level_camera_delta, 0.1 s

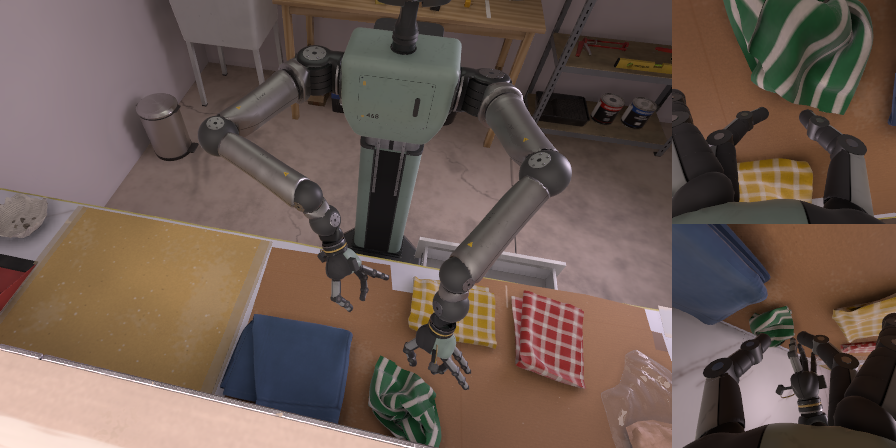R 55 979 502, 33 80 -51, 71 14 69, 30, tips 0 -25 145, 23 102 129, 0 23 147, -23 103 129. L 227 1046 356, -11 97 -24, -93 -1 36, 36, tips 0 27 145, 23 -102 129, 0 -26 147, -23 -103 129. Base. Camera 1979, 0 79 61, 100 -1 0

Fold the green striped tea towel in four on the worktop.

R499500501502509494499t500500500i500500500m500500500r500500500 L490510498498510497501i500500500m500500500r500500500 B500500500
